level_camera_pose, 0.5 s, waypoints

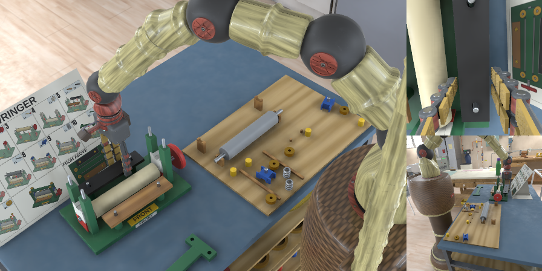R -272 1171 1047, 0 100 0, -66 0 75, 50. Base. Camera 2110, -3 71 70, 100 4 0
R432793512500600500434500575050 B500500500

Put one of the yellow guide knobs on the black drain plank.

R435752513
